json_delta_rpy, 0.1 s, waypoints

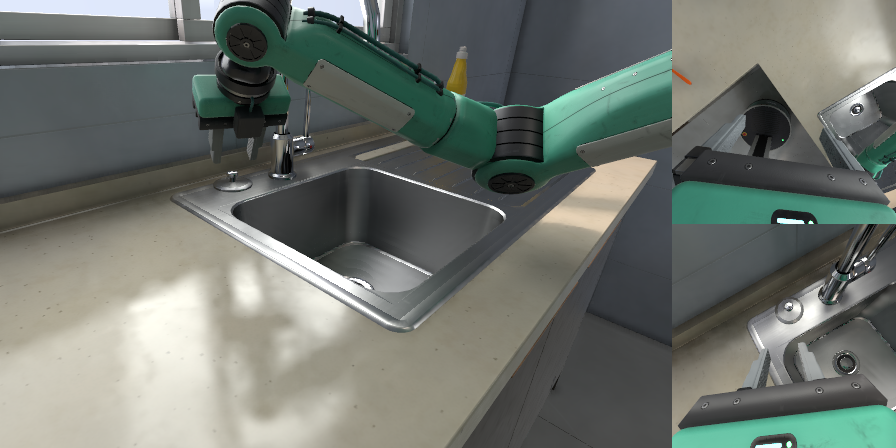R 671 -564 897, 23 -51 -83, -91 -41 0, 42. L 568 -107 1176, 0 0 -100, 0 -100 0, 110. Camera 558 18 1072, -6 -89 -44, -100 4 5

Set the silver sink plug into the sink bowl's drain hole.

{"right": {"position": {"x": 16.0, "y": -16.6, "z": -8.6}, "rotation": {"roll": 0.1, "pitch": -0.2, "yaw": -12.8}}, "left": {"position": {"x": -0.1, "y": -0.2, "z": 0.0}, "rotation": {"roll": -0.1, "pitch": 0.0, "yaw": 0.0}}}
